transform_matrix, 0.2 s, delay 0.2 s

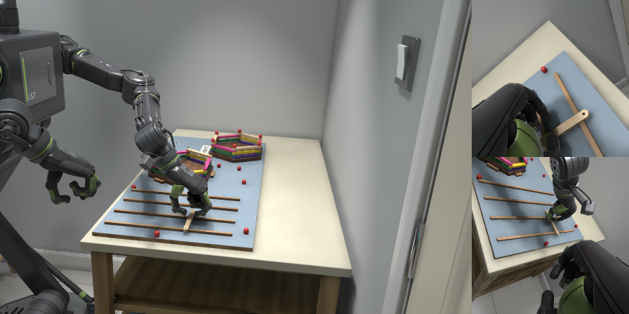R 352 -343 140, 1 0 -100, 76 65 1, 8, tips 18 30 107, 18 64 108, 7 43 74, -10 40 66, -21 39 60. L 559 -153 33, 0 0 -100, -100 -1 0, 8, tips 17 -30 106, 18 -64 108, 6 -44 74, -10 -40 66, -22 -39 59. Base. Camera 760 -1135 557, -9 94 -34, 99 11 5
right matrix: -0.651 0.759 0.006 0.352 0.759 0.651 0.003 -0.343 -0.001 0.006 -1.000 0.140; gripper: 0.008; thumb: 0.018 0.030 0.107; index: 0.018 0.064 0.108; middle: 0.007 0.043 0.074; ring: -0.010 0.040 0.066; little: -0.021 0.039 0.060
left matrix: 0.008 -1.000 0.004 0.559 -1.000 -0.008 -0.005 -0.153 0.005 -0.004 -1.000 0.033; gripper: 0.008; thumb: 0.017 -0.030 0.106; index: 0.018 -0.064 0.108; middle: 0.006 -0.044 0.074; ring: -0.010 -0.040 0.066; little: -0.022 -0.039 0.059
base: 0.000 0.000 0.000

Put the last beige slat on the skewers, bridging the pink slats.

right matrix: -0.651 0.759 0.006 0.352 0.759 0.651 0.004 -0.343 -0.001 0.007 -1.000 0.140; gripper: 0.009; thumb: 0.018 0.031 0.106; index: 0.017 0.063 0.108; middle: 0.006 0.043 0.074
left matrix: 0.008 -1.000 -0.004 0.558 -1.000 -0.008 -0.014 -0.152 0.014 0.004 -1.000 0.022; index: 0.017 -0.063 0.108; little: -0.021 -0.039 0.059
